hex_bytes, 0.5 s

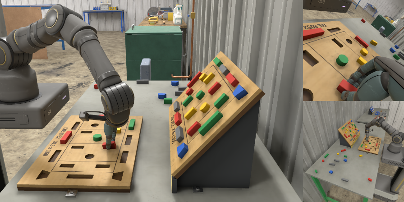R -128 402 743, -17 98 3, -1 -3 100, 10, tips 13 26 104, 17 49 105, 4 48 105. Base. Camera 433, 0 34 94, 100 1 0

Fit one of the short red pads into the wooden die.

8197ED72A800800800FFF8008008008008008008007EE7F6800800800
